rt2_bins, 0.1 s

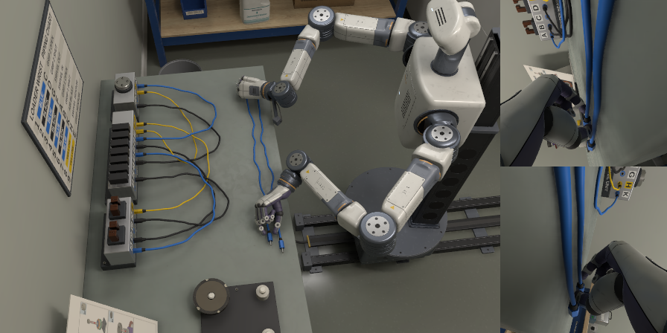R 661 -161 9, 20 -82 -54, 98 19 9, 8, tips 12 31 124, 15 64 126, 6 44 74, -10 40 66, -21 39 60. L 551 429 9, -10 83 -54, -98 -18 -9, 8, tips 11 -30 124, 15 -64 125, 6 -43 74, -10 -40 66, -22 -39 60. Base. Camera 547 1100 1322, 5 -57 -82, -100 -6 -2

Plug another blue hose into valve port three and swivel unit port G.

0 128 128 128 128 128 128 227 129 128 128 128 128 128 128 128 128 128 128 128 128 128 128 128 128 128 128 128 128 228 129 128 128 127 127 128 128 128 128 128 128 128 128 128 128 128 128 128
